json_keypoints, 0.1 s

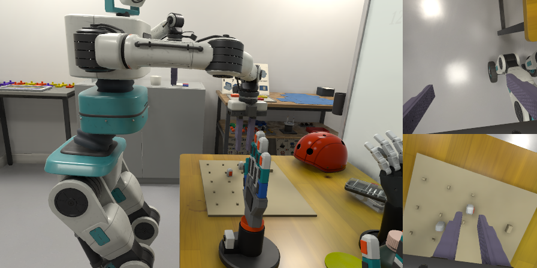R 483 -14 94, -1 0 -100, 98 19 -1, 28. L 220 381 275, 0 0 -100, 0 -100 0, 128. Base. Camera 265 -973 432, 7 95 -29, 100 -5 5
{"right": {"points": [484.5, -14.0, 213.8, 459.9, -18.8, 94.0, 506.9, -9.7, 93.5]}, "left": {"points": [220.0, 380.6, 394.6, 220.0, 306.7, 274.5, 219.9, 454.7, 274.6]}, "base": [0.0, 0.0, 0.000]}

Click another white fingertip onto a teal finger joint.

{"right": {"points": [485.0, -13.4, 203.8, 461.0, -16.8, 83.8, 508.2, -8.9, 83.7]}, "left": {"points": [219.9, 380.5, 394.6, 219.9, 306.5, 274.6, 219.8, 454.5, 274.6]}, "base": [-0.2, 0.0, 0.000]}
